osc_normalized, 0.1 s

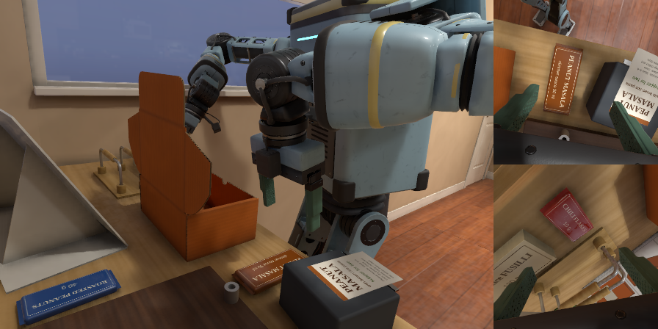R 430 -179 95, 50 25 -83, -5 97 26, 105. L 253 328 136, -21 -8 -98, -38 93 1, 90. Base. Camera 444 745 346, -25 -92 -29, -97 24 7

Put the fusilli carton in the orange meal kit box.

[0.032, -0.064, -0.021, 0.017, 0.098, -0.190, -0.91, 0.004, -0.032, -0.076, 0.000, 0.000, 0.000, -0.53, 0.000, 0.000, 0.000]
